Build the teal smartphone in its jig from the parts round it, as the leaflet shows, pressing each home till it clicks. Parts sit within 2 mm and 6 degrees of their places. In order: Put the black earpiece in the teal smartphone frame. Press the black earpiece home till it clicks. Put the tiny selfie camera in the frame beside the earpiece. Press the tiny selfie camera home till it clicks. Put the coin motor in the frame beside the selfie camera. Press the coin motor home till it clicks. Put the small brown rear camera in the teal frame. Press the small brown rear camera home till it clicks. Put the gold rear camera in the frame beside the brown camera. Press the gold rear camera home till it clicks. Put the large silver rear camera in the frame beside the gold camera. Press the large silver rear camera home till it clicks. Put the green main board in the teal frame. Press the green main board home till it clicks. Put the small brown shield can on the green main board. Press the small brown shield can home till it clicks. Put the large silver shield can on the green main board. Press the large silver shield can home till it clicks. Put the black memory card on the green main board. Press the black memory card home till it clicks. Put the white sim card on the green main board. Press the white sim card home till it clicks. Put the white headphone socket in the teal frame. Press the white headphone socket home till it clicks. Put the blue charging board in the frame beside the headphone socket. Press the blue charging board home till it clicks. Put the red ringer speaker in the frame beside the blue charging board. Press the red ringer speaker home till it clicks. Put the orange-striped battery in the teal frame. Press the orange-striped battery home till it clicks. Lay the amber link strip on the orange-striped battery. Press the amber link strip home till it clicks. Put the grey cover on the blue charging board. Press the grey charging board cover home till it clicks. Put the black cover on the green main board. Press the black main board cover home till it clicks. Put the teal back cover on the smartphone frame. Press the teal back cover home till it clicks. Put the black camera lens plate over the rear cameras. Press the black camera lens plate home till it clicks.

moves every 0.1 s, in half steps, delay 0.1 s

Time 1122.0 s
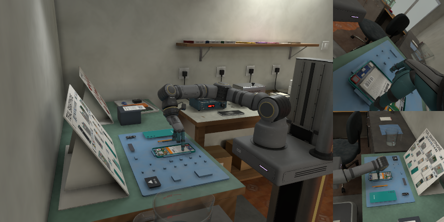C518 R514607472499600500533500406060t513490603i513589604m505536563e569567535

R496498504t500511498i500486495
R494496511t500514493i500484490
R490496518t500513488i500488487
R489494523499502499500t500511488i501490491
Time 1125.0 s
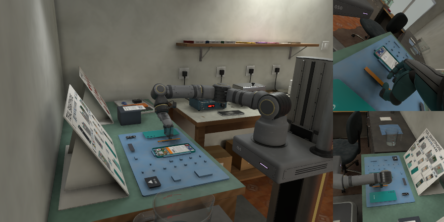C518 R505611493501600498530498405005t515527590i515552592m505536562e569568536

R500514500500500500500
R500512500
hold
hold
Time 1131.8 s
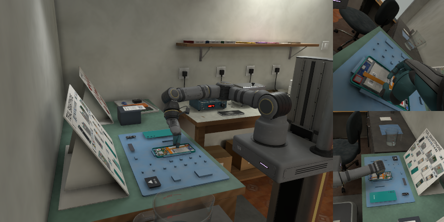C518 R512611474500600499504499400005t514527590i515553592m505536561e575566540

R501496501499598501500
R503498500499598501500
R503496500499598501500e547382484
R501498499497598500500
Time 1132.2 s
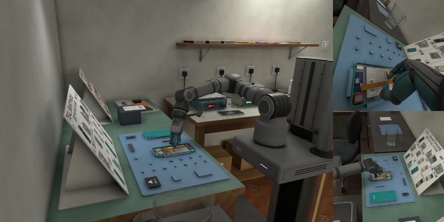C518 R512611474499600499452499412005t514527590i515553592m505536562e586555545

R501498499497592500500
R501498499497584500500e515360411
R501498499497566500500
R501498499499548501500
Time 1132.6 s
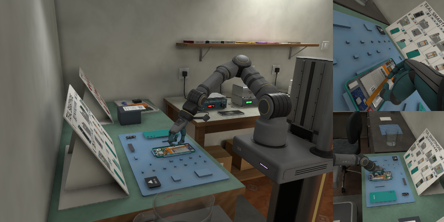C518 R513610474499600500415499447005t514527590i515553592m505536562e590533536

R500498500499528501500
hold
hold
hold
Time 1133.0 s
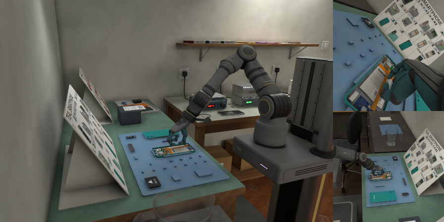C518 R513610474498600499406498466005t514527590i515553592m505536562e591524528

hold
R497506500500492500500t500497500i500503500
R497510500500486500500t499491501i499508500
R497512500499486499500
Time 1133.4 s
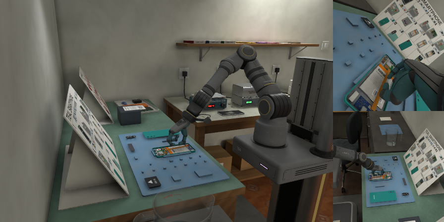C518 R513611474498600499406498465007t514526590i515554592m505536562e591524528

hold
R500506500t500498499
R500504500
R500504500
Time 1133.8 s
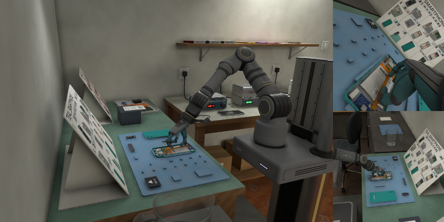C518 R513612474498600499408498461017t514518591i514560592m505536562e590526530

R499504499
R499506499
R499508499
hold
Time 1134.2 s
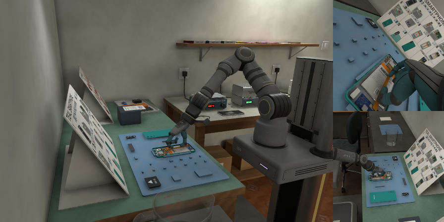C518 R513613474498600499408498461017t514518590i514561592m505536562e589527530

hold
R499502501500504500500
R499502501500510500500
R499502501500514500500t500499501
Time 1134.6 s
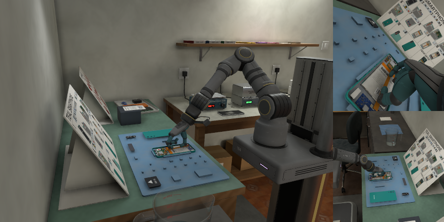C518 R513613474498600499408498461017t514518590i514560591m505536562e589527530

R500502500500516500500
hold
hold
hold
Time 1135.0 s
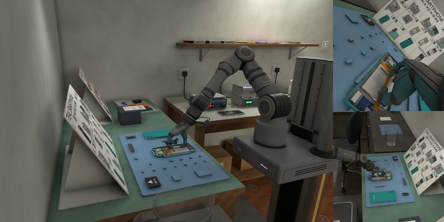C518 R513613474498600499405498468017t514518590i514560591m505536562e589525528

Ri500501501
hold
hold
R499506501
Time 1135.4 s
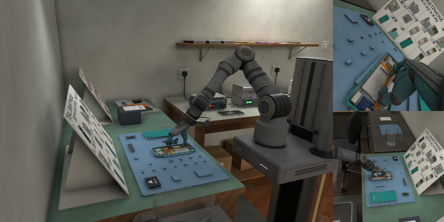C518 R513613474498600499405498469017t513518590i514560591m505536562e589525528

R499508501501500499500t501499501
R499512501
R500516500
R500518500t501498501
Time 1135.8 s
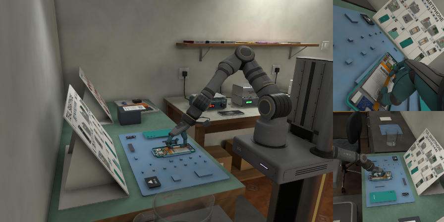C518 R513614474498600499405498469017t514519590i514561591m505536562e588525528

R500520500
hold
Rt501498503
Rt501499502
Rt500503501i500497500m500500499
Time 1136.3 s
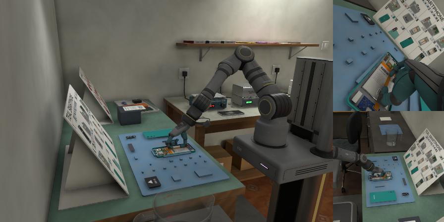C518 R513614474498600499405498469017t514518589i514561590m505536562e588526528

Rt501507500i501493499m500500497
Rt501509499i501491498
R496506501t502507500i501494499
R494486500t502502502i500501501m500500501
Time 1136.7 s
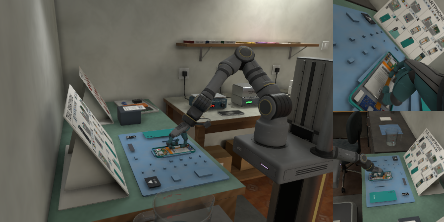C518 R513614474499600499405498469012t512521587i515555589m505536560e588526528

R494476500499500501500t501495503i499508503m500500503
R499476499t500492503i498510503
hold
hold
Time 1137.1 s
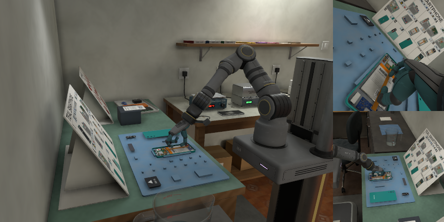C518 R513612474498600499405498469019t514517590i514562591m505536562e589524527

Ri500501500
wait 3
R499498501
R497498503
hold
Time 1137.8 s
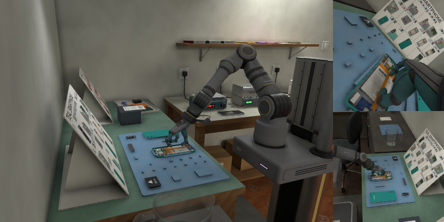C518 R513611474498600499405498469022t514515591i513564592m505536562e590524527

hold
hold
hold
R472484500t501505500i501495500
R442468502
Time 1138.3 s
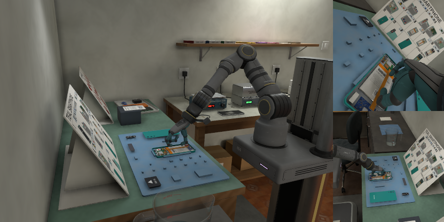C518 R513611474498600499405498469022t514515591i513564592m505536562e590524527

R401466503i500495500e446542509
R373476506501500499500t500503500i500497500e421564509
R354490507i500498500
R349500507501498499500
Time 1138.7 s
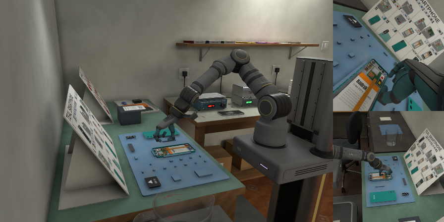C518 R497606475499600499405498469013t514521591i514558592m505536562e583529528

R346508507501498499500t500503498i501494498m500500499
R352514507501498499500t500500499i500499500m500501500
R380520507t500504498i501495498m500500499
R417522504503500500500t500499501i500502501m500500501
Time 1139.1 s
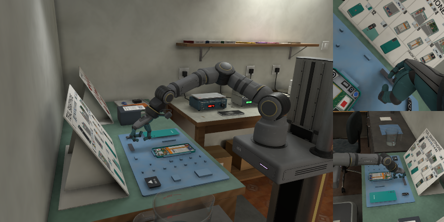C518 R473607476501600499405500467010t514523590i515555591m505537562e567543524

R455514503
R479508501
hold
hold
